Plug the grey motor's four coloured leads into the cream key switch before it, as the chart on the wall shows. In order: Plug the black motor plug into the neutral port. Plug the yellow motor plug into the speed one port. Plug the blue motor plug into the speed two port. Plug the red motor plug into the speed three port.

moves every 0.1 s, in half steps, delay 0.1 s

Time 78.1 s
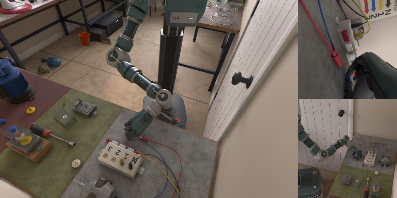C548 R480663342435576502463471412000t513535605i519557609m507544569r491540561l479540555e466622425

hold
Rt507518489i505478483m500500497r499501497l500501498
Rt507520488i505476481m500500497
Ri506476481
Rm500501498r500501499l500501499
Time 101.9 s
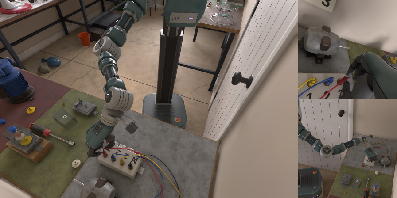C548 R461647315504600494418500442004t517533607i518561608m506543574r490540566l478539559e458603414

R501500502
R501506504t500501500
R503510503t500502500
R501508502t500499499i500499499
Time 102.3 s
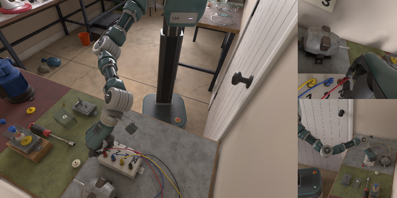C548 R461647315504600494418500442000t517535607i518556608m506543574r490540566l478539559e457602414

R503510503t501502498i501496498m500500499r500500499
R501514504t501506496i502492496m500500497r500500497l501500497
R501520504t501511494i502488494
R501526504t501512494i502488494m500500497r500500497
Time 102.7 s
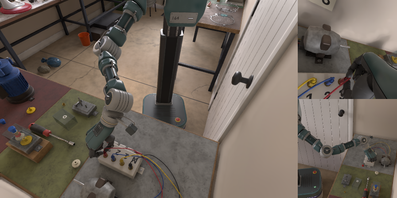C548 R461648315504600494418500442000t518536605i519555606m506543573r490540565l478539559e457603414

R502530506m500500497r500500497l501501498
R503526507t502511495m500500497l501501498
R502518506t502511495m500500497r500500497l500501498
R504506505i502489495m500500497r500501497l500500498
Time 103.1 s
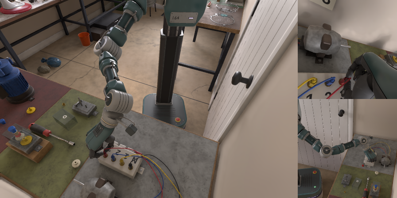C548 R460650314504600493418499442000t517536604i519555606m506543569r490540561l479540555e458604414

R504498505t502511496m500500497l500500498
Rm500500497r500501497l500501498
Rt502510496m500500497l500501498
R504500502t501508496i501491495m500501498r500501498
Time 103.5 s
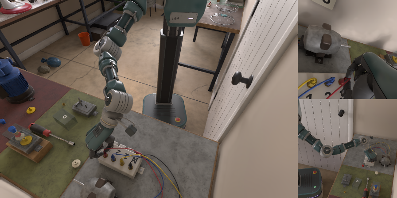C548 R460649314504600494418500442000t517536606i520554607m506543566r490541558l478541553e458603414

Rt501506497i501493496m500501498r500501499l500501499
Rt501505498i501494498
R504498505t501503498i501496498m500501500
R503496503t500498501i499503499m500499505r500499502l501498503
